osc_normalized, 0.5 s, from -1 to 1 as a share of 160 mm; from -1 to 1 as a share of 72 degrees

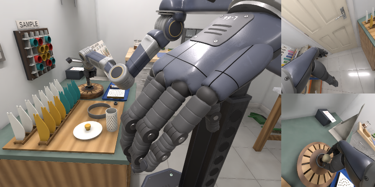R 430 -569 82, 1 0 -100, -11 -99 -1, 16, tips 15 26 124, 15 68 126, 7 45 63, -10 42 56, -22 41 51. L 361 311 359, 0 0 -100, -100 0 0, 96, tips 15 12 123, 21 -106 124, 4 -106 125, -13 -107 122, -28 -104 102. Base. Camera 461 433 485, -34 -83 -44, -93 35 5

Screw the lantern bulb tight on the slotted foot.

[0.003, -0.007, 0.001, -0.009, -0.001, -0.570, 0.98, 0.000, 0.000, 0.000, 0.000, 0.000, 0.000, 0.000, 0.000, 0.000, 0.000, 0.000, 0.000, 0.000, 0.000, 0.000, 0.001, -0.002, 0.000, 0.000, 0.000, 0.000, -1.00, 0.000, 0.000, 0.000, 0.000, 0.000, 0.000, 0.000, 0.000, 0.000, 0.000, 0.000, 0.000, 0.000, 0.000, 0.000, 0.000, 0.000, 0.000]
